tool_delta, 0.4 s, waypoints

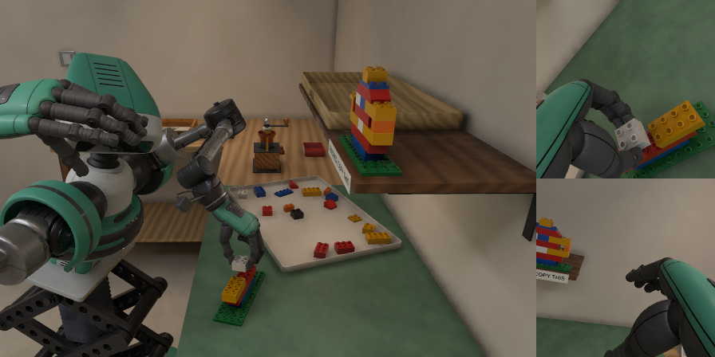R -193 157 470, 65 70 30, 76 -58 -27, 96, tips 15 -12 123, 21 106 124, 4 106 125, -13 107 122, -28 104 102. L -56 524 776, 1 100 0, -97 1 26, 26, tips 15 -26 124, 23 -67 125, 7 -67 125, -10 -42 56, -22 -41 51. Base. Camera 621, 0 39 92, 100 -1 0

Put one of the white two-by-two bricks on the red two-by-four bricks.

R500500499500500500500i500500500m500500500r500500500 L500501522500500501485t503468488i498516494m499517493r500500500l500500500 B500500500
